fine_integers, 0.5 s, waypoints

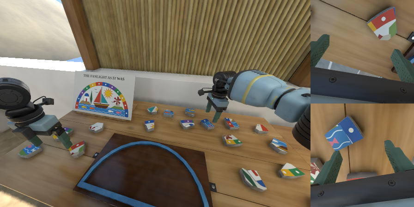R 696 -274 54, 0 -1 -100, 100 7 0, 76. L 440 401 91, -1 0 -100, 0 -100 0, 110. Base. Camera 229 6 425, 83 6 -55, 7 -100 0
69561,-27442,5380,21398,22966,-130,7600,44024,40052,9120,31412,-1,-116,11000,0,0,0

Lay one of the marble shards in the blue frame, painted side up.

68106,-26418,7048,20562,23695,-118,7600,44028,40062,9106,31409,2,-119,11000,-9,0,2
